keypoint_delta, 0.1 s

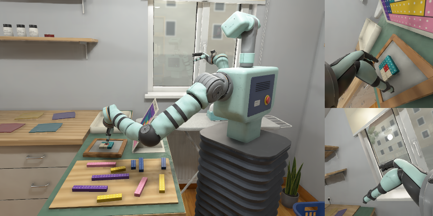R 222 52 1531, -97 19 14, 6 -38 92, 81, tips 13 -10 103, 18 89 104, 3 90 105. L -289 478 1071, -26 97 -5, 16 -1 -99, 54, tips 13 7 104, 13 -85 105, 5 -36 62. Base. Camera 551, 0 27 96, 100 -2 0

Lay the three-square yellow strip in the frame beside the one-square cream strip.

R500500500 L479494469542505497507504497t500502500i500497500m500500500
